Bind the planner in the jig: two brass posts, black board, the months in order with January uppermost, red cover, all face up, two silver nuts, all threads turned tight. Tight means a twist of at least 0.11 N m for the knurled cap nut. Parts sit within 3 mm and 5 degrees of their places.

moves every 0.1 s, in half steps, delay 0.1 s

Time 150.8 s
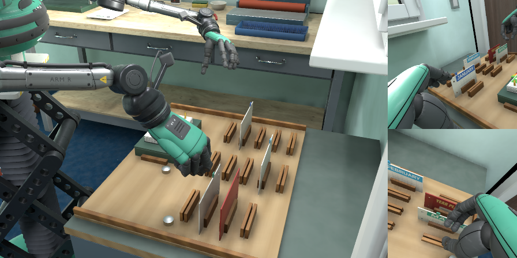C531 R500609398506595531590508458014t515532625i524561625m507561625r490540566l478539559e399543361 L516609527489578438442546568096t515512623i521394624m504394625r487393622l472396602e429567587

R520528445492498465500
R512530474495500477500
R506522491497500488500
R502510499498500494500
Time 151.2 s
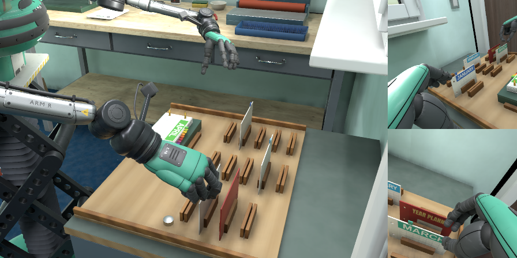C531 R504615388527593526591485460014t515532625i524561625m507561625r490540566l478539559e394539360 L516609527489578438442545568096t515512623i521394624m504394625r487393622l472396602e429567587

R500502500
hold
hold
hold
R502514499
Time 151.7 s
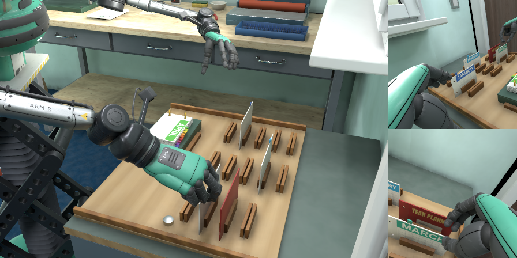C531 R504615388528592526590483460014t515532625i524561625m507561625r490540566l478539559e395540360 L516609527489578438442545568096t515512623i521394624m504394625r487393622l472396602e429567587

R502530499
R500534500501500502500
R500528500
R500516500
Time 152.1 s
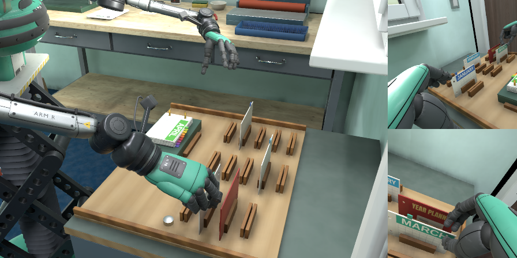C531 R504620387528592526590484460014t515532625i524561625m507561625r490540566l478539559e396542360 L516609527489578438442545568096t515512623i521394624m504394625r487393622l472396602e429567587

hold
hold
hold
Rt500506500i500496500m500495500
hold
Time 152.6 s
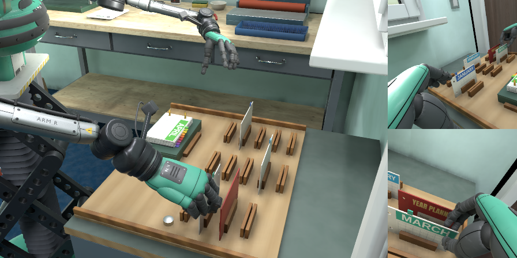C531 R504622387528593526590484460014t515532625i524561625m507561625r490540566l478539559e397543361 L516609527489578438442545568096t515512623i521394624m504394625r487393622l472396602e429567587

Rt500506500i500495500m500495500
Rt500505500i500495500m500495500
Rt500505500i500495500m500495500
Rt500504500i500495500m500495500
